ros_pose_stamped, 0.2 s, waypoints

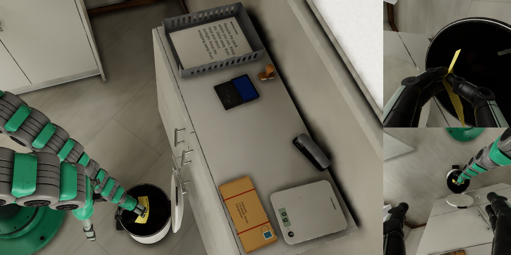R 647 -186 1004, 0 0 -100, -10 99 0, 126, tips 0 -75 146, 12 74 147, -12 74 147. L 724 -88 400, 52 -24 -82, -75 34 -57, 0, tips 0 5 144, 12 -6 147, -12 -4 144. Camera 867 -362 1943, 5 41 -91, 100 0 5
right_pose: {position: {x: 0.6468, y: -0.1857, z: 1.0037}, orientation: {x: -0.052, y: 0.999, z: 0.000, w: 0.000}}
right_gripper: {position: 0.1261}
right_thumb: {thumb_x: 0.0000, thumb_y: -0.0749, thumb_z: 0.1456}
right_index: {index_x: 0.0115, index_y: 0.0736, index_z: 0.1467}
right_middle: {middle_x: -0.0115, middle_y: 0.0736, middle_z: 0.1467}
left_pose: {position: {x: 0.7241, y: -0.0881, z: 0.4004}, orientation: {x: -0.517, y: 0.802, z: -0.253, w: 0.163}}
left_gripper: {position: 0.0000}
left_thumb: {thumb_x: 0.0000, thumb_y: 0.0049, thumb_z: 0.1440}
left_index: {index_x: 0.0115, index_y: -0.0064, index_z: 0.1467}
left_middle: {middle_x: -0.0115, middle_y: -0.0043, middle_z: 0.1445}

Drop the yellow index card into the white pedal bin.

right_pose: {position: {x: 0.6469, y: -0.1855, z: 1.0037}, orientation: {x: -0.052, y: 0.999, z: 0.000, w: 0.000}}
left_pose: {position: {x: 0.7240, y: -0.0881, z: 0.4004}, orientation: {x: -0.517, y: 0.802, z: -0.252, w: 0.163}}
left_gripper: {position: 0.0274}
left_thumb: {thumb_x: 0.0000, thumb_y: 0.0240, thumb_z: 0.1452}
left_index: {index_x: 0.0115, index_y: -0.0222, index_z: 0.1462}
left_middle: {middle_x: -0.0115, middle_y: -0.0230, middle_z: 0.1467}
